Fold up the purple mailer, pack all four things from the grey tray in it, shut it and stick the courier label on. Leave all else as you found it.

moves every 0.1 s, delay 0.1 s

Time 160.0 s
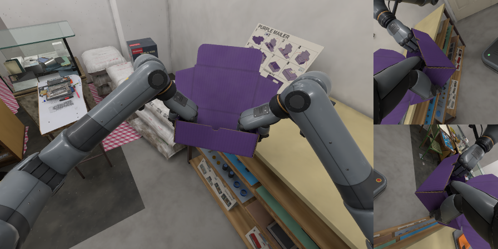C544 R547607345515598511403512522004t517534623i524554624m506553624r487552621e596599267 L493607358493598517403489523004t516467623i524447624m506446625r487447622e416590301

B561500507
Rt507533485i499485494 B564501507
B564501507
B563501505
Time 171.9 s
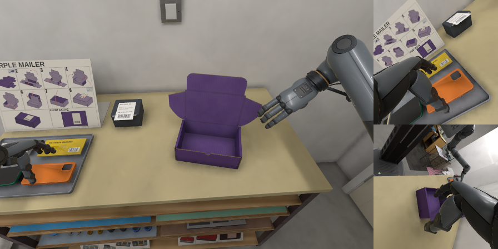C544 R571600363479594529416498445075t516501623i528592625m506593625r483592621e601575281 L377630335505600500508500400096t516510623i529397624m506396625r482396621e395603226

L501520500t500494501i500504501m500502500r500502500
L501516500t500488501i499510501m500508500r501508500
L501513500t500486501i499513500m500511500r501511500
L500507500t500489500i499510500m500511500r501511500
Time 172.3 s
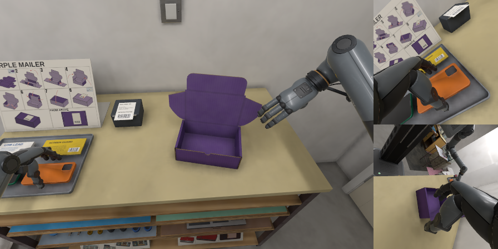C544 R571600363479594529416498445075t516501623i528592625m506593625r483592621e601575281 L378637335506600500508500400087t517504624i528402625m506399625r483399621e396605225

L500502500m500511500r501511500
Lt500498500i500501500m500499500r500505500
Lt501492501i500503501m500498500r500499500
Lt501485501i500505501m500499500r500499500
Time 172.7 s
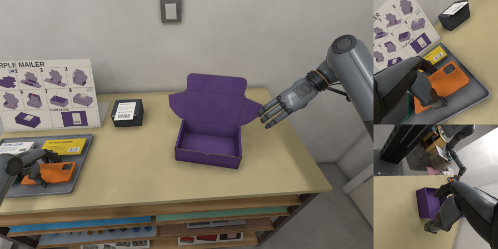C544 R571600363479594529416498445075t516501623i528592625m506593625r483592621e601575281 L378639335505600501508500400074t517499623i528409625m506409625r484410621e397605225

Lt500484501i500507501m500502500
L500499500
L500491500t500487500i499509500m500503500
L501481500
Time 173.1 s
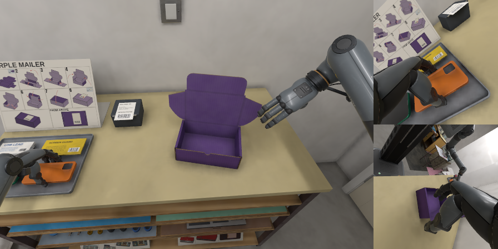C544 R571600363479594529416498445075t516501623i528592625m506593625r483592621e601575281 L378639335506600500508500400073t516496624i528407625m506407625r483407621e397605225

L506471499
L512465498
L523462498500501500500
L534464501
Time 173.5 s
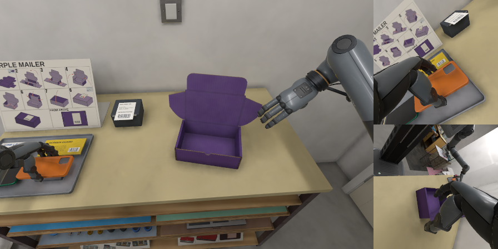C544 R571600363479594529416498445075t516501623i528592625m506593625r483592621e601575281 L381628335505600501508500400073t516496624i528408625m506407625r483407621e395603225

L543475509500502500500
L548487517500504500500
L549494521500504500500
L549497522500504500500
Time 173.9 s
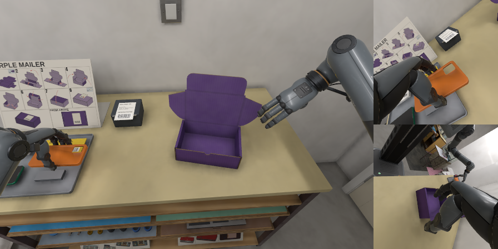C544 R571600363479594529416498445075t516501623i528592625m506593625r483592621e601575282 L399617339505600501504500400073t516496624i528408625m506407625r483407621e393603231

L550498522500505500500
L550498522500505500500
L550498522500504499500
L549498522500504499500
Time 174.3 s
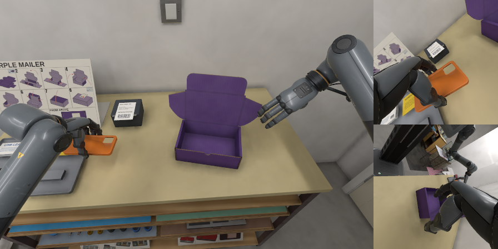C544 R571600363479594529416498445075t516501623i528592625m506593625r483592621e601575281 L421616349505600500497500400073t516496624i528408625m506407625r483407621e393604246

L550498522501505500500
L550498522501505500500t502487500i499508501
L550498521500505499500
L550498521500504499500
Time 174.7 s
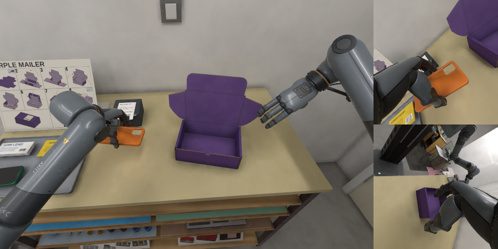C544 R571600363479594529416498445075t516501623i528592625m506593625r483592621e601575281 L443615359505600499491500400073t516496624i528408625m506407625r483407621e397605263

L551498519501504500500
L552498515501504500500
L553498508
L554499502500502499500
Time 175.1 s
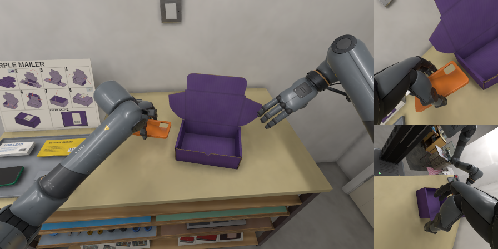C544 R571600363479594529416498445075t516501623i528592625m506593625r483592621e601575281 L465614367505600499485500401073t517496624i528408625m506407625r483407621e408605280

L554500496
L554500492
L554501490501500500500
L553503491
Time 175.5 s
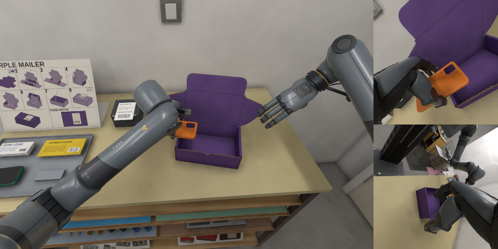C544 R571600363479594529416498445075t516501623i528592625m506593625r483592621e601575281 L493615366505600499483499401073t517496624i528408625m506407625r483407621e425606291

L549507494
L543510497
L534511499
L525510500
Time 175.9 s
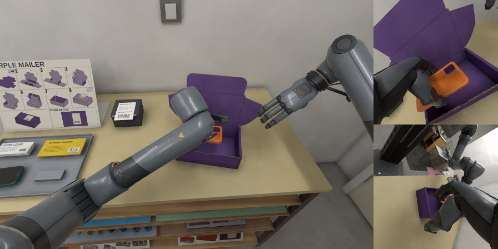C544 R571600363479594529416498445075t516501623i528592625m506593625r483592621e601575281 L511618364505600499483500401073t517496624i528408625m506407625r483407621e435605294

L513505500
hold
Lt500488500
L499500500
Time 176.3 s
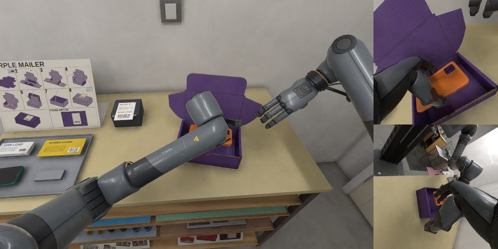C544 R571600363479594529416498445075t516501623i528592625m506593625r483592621e601575281 L518620364505600499483500401073t517496624i528408625m506407625r483407621e440605295

L500502500
L499512500
L499523500
L499529501
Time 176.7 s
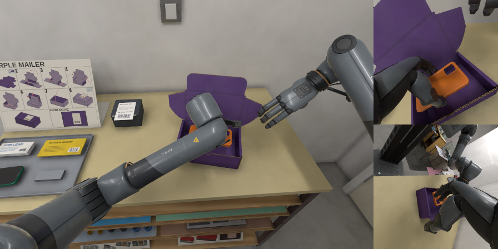C544 R571600363479594529416498445075t516501623i528592625m506593625r483592621e601575281 L518624365505600499483500401073t517496624i528408625m506407625r483407621e439607294

L500530501
L500530499
L500527499
L500521500
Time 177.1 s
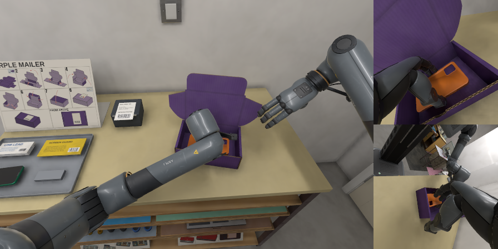C544 R571600363479594529416498445075t516501623i528592625m506593625r483592621e601575281 L518636365505600499483500401073t517496624i528408625m506407625r483407621e439609291

L500514500t500491500i500506500
L500507500t500497500i500502500m500501500r500501500
Lt500501500i500499500m500499500r500499500e498499502
Lt500501500i500498500m500498500r500498500
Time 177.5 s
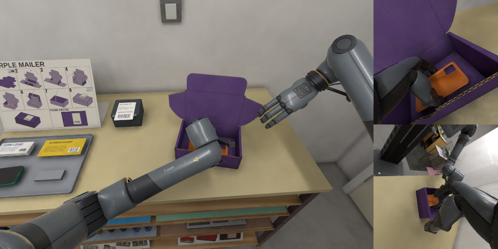C544 R571600363479594529416498445075t516501623i528592625m506593625r483592621e601575281 L518642365505600499483500401073t516497624i528408625m506407625r483407621e439610289

Lt500501500i500498500m500497500r500497500
Lt500502500i500497500m500496500r500497500
Lt500503500i500496500m500494500r500496500
Li500498500r500498500
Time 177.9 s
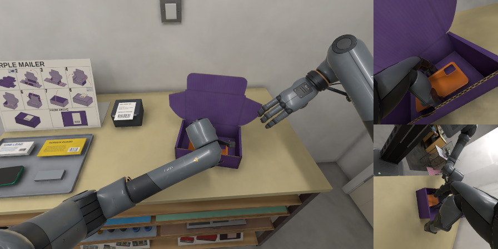C544 R571600363479594529416498445075t516501623i528592625m506593625r483592621e601575281 L518642365505600500483501401077t516499624i528405625m506405624r483404621e438610290

Li500501500m500495500
Lm500496500
Li500501500m500496501
Lm500497501
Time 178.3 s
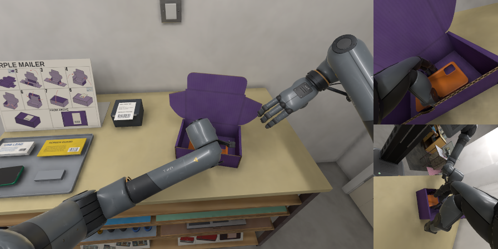C544 R571600363479594529416498445075t516501623i528592625m506593625r483592621e601575281 L518642365505600500483500401082t516501624i528404625m506401624r483402621e438610290

L499499500t501501500
L499490500t501502500
L500478500
L500467500t500503500i500499500m500503500
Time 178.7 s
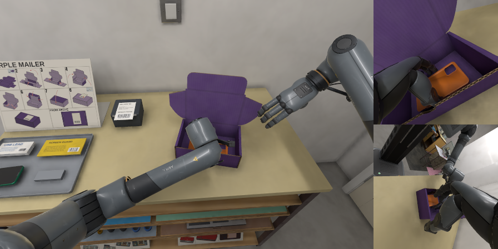C544 R571600363479594529416498445075t516501623i528592625m506593625r483592621e601575281 L518640365505600499483500401084t517501624i528404625m506399625r483402621e438609290

L499460499
L495458499i500499500m500503499
L488460500t500504500i500496500m500498499r500496500
L471471500t500507499i500495500m500493499r499493500e482494503
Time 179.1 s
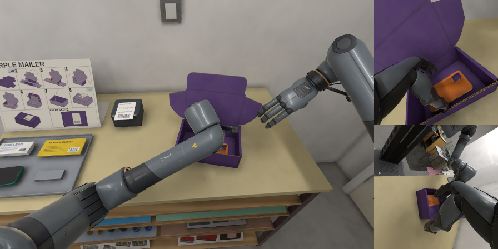C544 R571600363479594529416498445075t516501623i528592625m506593625r483592621e601575281 L516622365506600499483500401086t517505624i528403625m506402625r483402621e438606294

L455483501i500495500
L448492504i500496499m500496500
L447497507
L447499509
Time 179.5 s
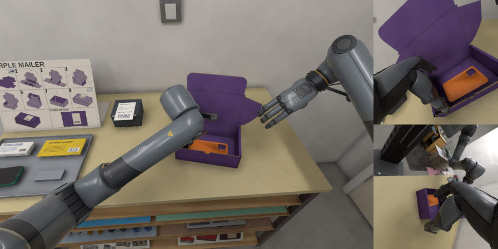C544 R571600363479594529416498445075t516501623i528592625m506593625r483592621e601575281 L500615365505600499483500401096t517511623i529397625m506395624r482396621e428606292

L448500509
L447500508499499500500
L447500506500498500500
L447500503500497500500
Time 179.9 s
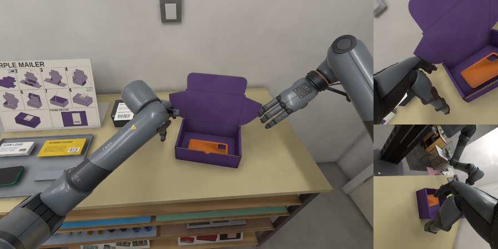C544 R571600363479594529416498445075t516501623i528592625m506593625r483592621e601575281 L473615369506600499484500401096t517511622i529398625m506395624r482395621e411605282

L447501500500497500500
L446502498500496501500e474494478
L447502497500496501500
L447502496500495500500
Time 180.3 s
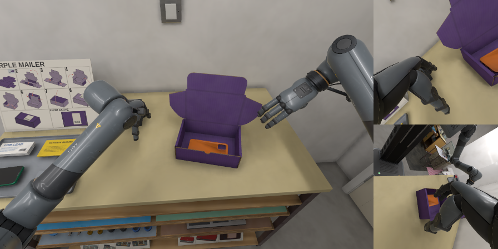C544 R571600363479594529416498445075t516501623i528592625m506593625r483592621e601575281 L450615369505600500489500401096t517511622i529398625m506395624r482395621e400604272

L447502495500495500500
L447502495499495500500
L447502495499495500500
L446502495500495501500
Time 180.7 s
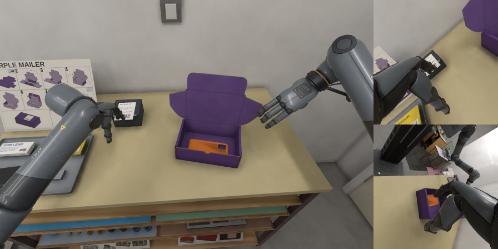C544 R571600363479594529416498445075t516501623i528592625m506593625r483592621e601575281 L429616367506600500495500400096t517511622i529398625m506395624r482395621e395602264

L447502496500496501500
L447502496500496500500
L447502495500495500500
L447505496500495501500
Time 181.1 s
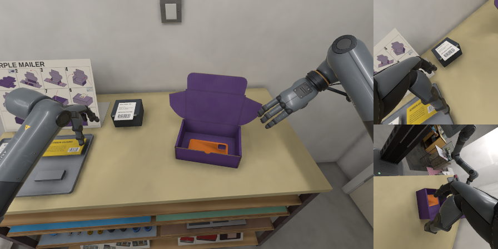C544 R571600363479594529416498445075t516501623i528592625m506593625r483592621e601575281 L402617364506600500503500400096t517511622i529398625m506395624r482395621e390599255

L450510498500496501500
L456517501
L463522503500499500500
L473521504
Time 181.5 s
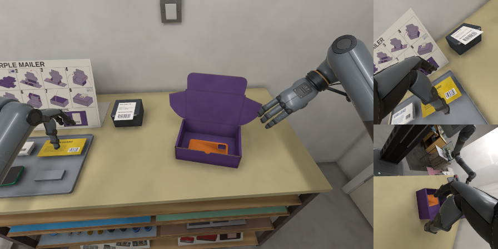C544 R571600363479594529416498445075t516501623i528592625m506593625r483592621e601575281 L383621363505600501507500400096t517511622i529398625m506395624r482395621e388598253

L481517503
L490510501
hold
hold
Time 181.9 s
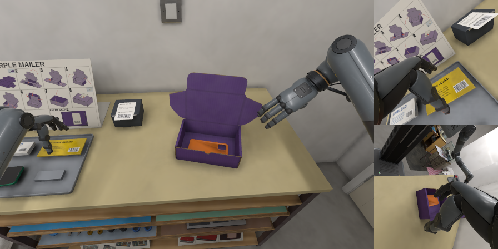C544 R571600363479594529416498445075t516501623i528592625m506593625r483592621e601575281 L374628364506600501508500400096t517511622i529398625m506395624r482395621e388598254

hold
L501509500
L502519500
L502521500
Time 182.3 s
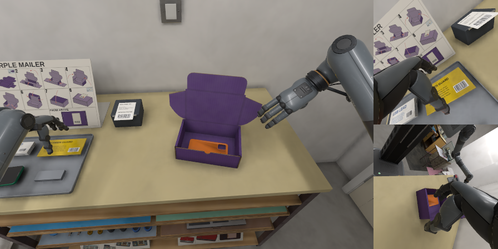C544 R571600363479594529416498445075t516501623i528592625m506593625r483592621e601575281 L374630365505600501508500400096t517511622i529398625m506395624r482395621e389599254

L502519500t500493501i500501500m500503500r500502500
L501516500t500488501i499507500m500509500r501508500
L501513499t500485501i499510500m500512500r501512500
L500507500t500488500i499508499m500512500r501511500
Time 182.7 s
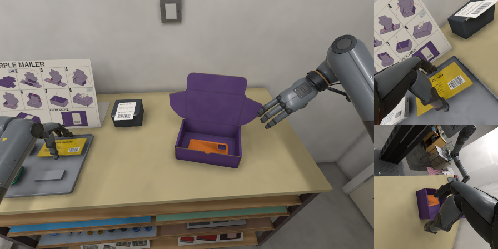C544 R571600363479594529416498445075t516501623i528592625m506593625r483592621e601575281 L375639365505600501508500400089t517505624i528401626m506398624r482398621e391601253

Lt500501500i500501499m500512500r501511500
Lt500496500i500499500m500499500r500500499
Lt500490501i500501501r500499500
Lt500484501i500503501m500497500r500499500
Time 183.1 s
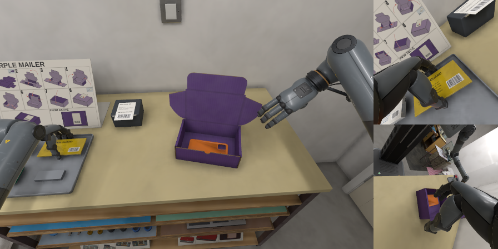C544 R571600363479594529416498445075t516501623i528592625m506593625r483592621e601575281 L375640365505600501508500400078t517502623i528406625m506409625r483409621e391601253

Lt500488501m500501500
L500499500i500506500m500505500
L500491500
L501481500i500506501
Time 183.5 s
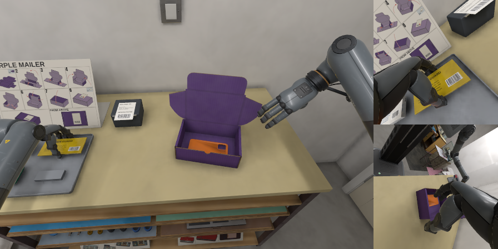C544 R571600363479594529416498445075t516501623i528592625m506593625r483592621e601575281 L375640365505600501508500400075t517497624i528405625m506405624r483406621e391601253

L505472499t500489500
L511465497
L522461496
L532462497500501500500
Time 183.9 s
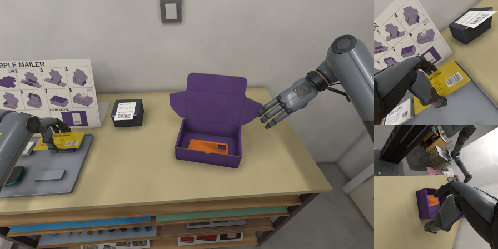C544 R571600363479594529416498445075t516501623i528592625m506593625r483592621e601575281 L377629364505600501508500400075t517497624i528406625m506406624r483406621e389599253

L542473499499503500500
L549485502499504500500
L552493505500504500500
L554496506500504499500
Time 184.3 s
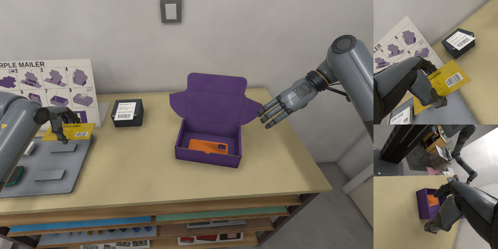C544 R571600363479594529416498445075t516501623i528592625m506593625r483592621e601575281 L395617364505600500504500400075t517497624i528406625m506406624r483406621e389599255

L554498505500505499500
L554498505500505500500
L553498505500505500500
L553497505501505500500
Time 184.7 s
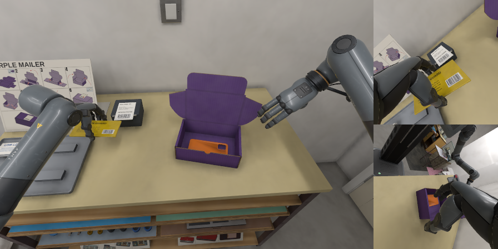C544 R571600363479594529416498445075t516501623i528592625m506593625r483592621e601575281 L419616366505600499497500400075t517497624i528406625m506406624r483406621e393601262

L553498505500505499500
L554498505500505499500
L554498505500505500500
L553498504500505500500
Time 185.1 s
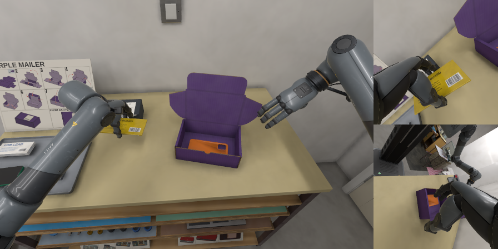C544 R571600363479594529416498445075t516501623i528592625m506593625r483592621e601575281 L446615369505600499489500401075t517497624i528406625m506406624r483406621e401603274

L554498503500504499500
L554498501500503500500
L553499498501503500500
L553499495
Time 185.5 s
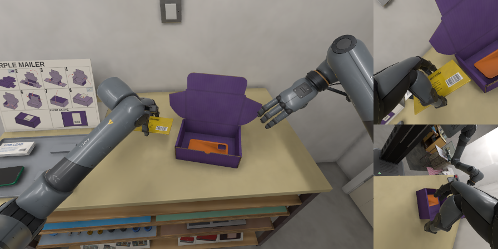C544 R571600363479594529416498445075t516501623i528592625m506593625r483592621e601575281 L467614371505600499484499401075t517497624i528406625m506406624r483406621e409604283

L553500492
L553500490
L553501490
L552502491
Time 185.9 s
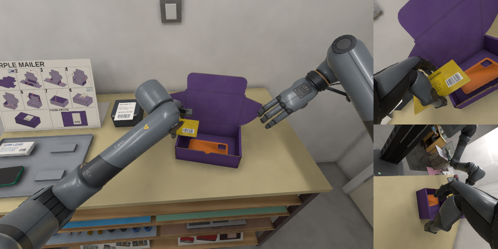C544 R571600363479594529416498445075t516501623i528592625m506593625r483592621e601575281 L490615368505600499483500402075t517497624i528406625m506406624r483406621e422605290

L548507494
L543511497e526497509
L534511499
L524509500
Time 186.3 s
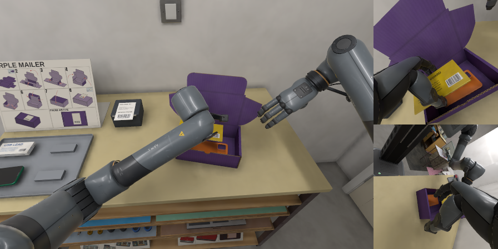C544 R571600363479594529416498445075t516501623i528592625m506593625r483592621e601575281 L514619365505600499483500402075t517497624i528406625m506406624r483406621e437604296

L513506499
hold
hold
hold
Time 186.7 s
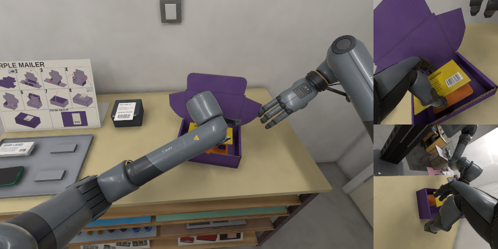C544 R571600363479594529416498445075t516501623i528592625m506593625r483592621e601575281 L519621365505600499483500402075t517497624i528406625m506406624r483406621e440605296

hold
hold
L499511501
L498522502
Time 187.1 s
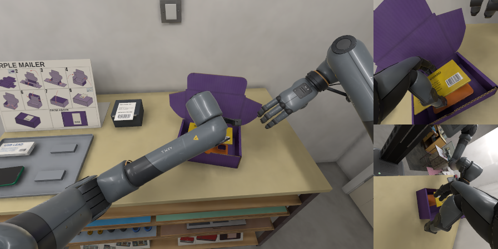C544 R571600363479594529416498445075t516501623i528592625m506593625r483592621e601575281 L518621366506600499482500402075t517497624i528406625m506406624r483406621e440605296

L499528501
L500530500
L500528499
L500525499
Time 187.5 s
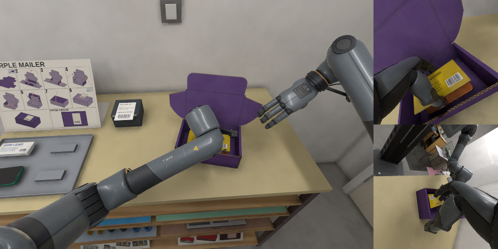C544 R571600363479594529416498445075t516501623i528592625m506593625r483592621e601575281 L518634366505600499483500402075t517497624i528406625m506406624r483406621e439607293

L500518500
L500513500t500492500i500503500m500502500
L500507500t500497500i500501500m500501500r500501500
Lt500501500i500499500m500499500r500499500
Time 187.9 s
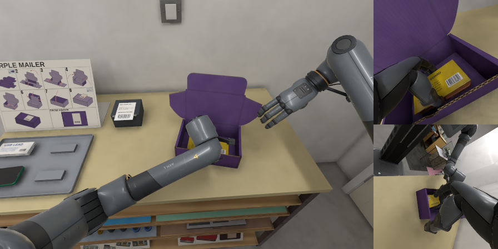C544 R571600363479594529416498445075t516501623i528592625m506593625r483592621e601575281 L518641366505600499482500402075t516498623i528406625m506406624r483406621e439609291

Li500499500m500498500r500498500
Lt500501500i500498500m500498500r500498500
Lt500501500i500497500m500497500r500497500
L499500500t500506500i500495500m500496500r500495500
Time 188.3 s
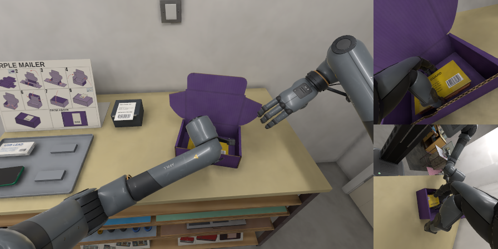C544 R571600363479594529416498445075t516501623i528592625m506593625r483592621e601575281 L518641366505600499482500402080t516500623i528404625m506404624r483404621e439609290

Lt501507500i500497500r500496500
Li500499500r500498500
Lt500501500i500501500
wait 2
L500498500
L500489500
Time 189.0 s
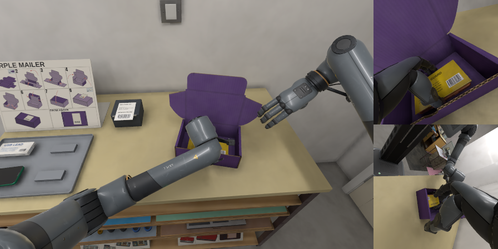C544 R571600363479594529416498445075t516501623i528592625m506593625r483592621e601575281 L518641366505600499483500402089t517506623i528401625m506400624r483400621e438609290

L500478500e499495508
L500468500e500492511
L499461500
L493459499
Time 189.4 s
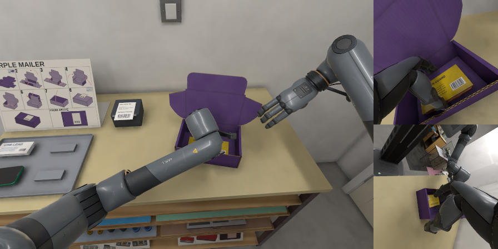C544 R571600363479594529416498445075t516501623i528592625m506593625r483592621e601575281 L518632366505600499483500402089t517506623i528401625m506400624r483400621e438607293

L483462499t500502500i500499500m500499500r500499500
L468474500
L454487502i500499500m500499500
L448494506
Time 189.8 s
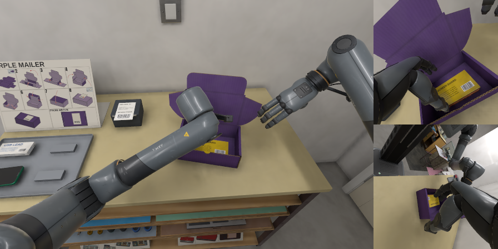C544 R571600363479594529416498445075t516501623i528592625m506593625r483592621e601575281 L510617366506600499482500402092t516508623i528400625m506400624r483400621e434605295

L448497508e465498489
L448499509
L448500509
L448500506
